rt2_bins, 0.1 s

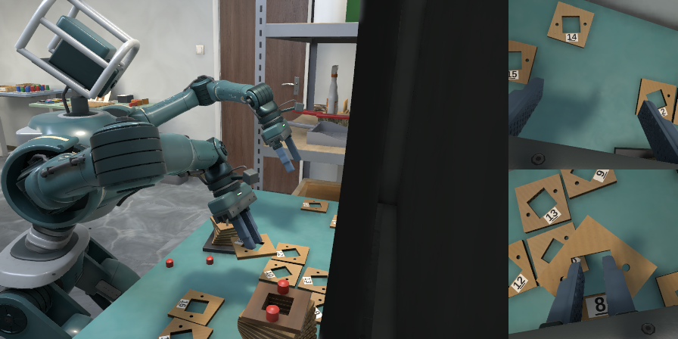R 438 -206 891, 44 -25 -86, -51 -86 0, 20. L 569 78 982, 46 -17 -87, -35 -94 0, 96. Base. Camera 393 -896 1281, 6 95 -31, 100 -6 1

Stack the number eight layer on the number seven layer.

0 125 140 143 128 128 136 193 128 128 128 128 128 128 32 128 128 128
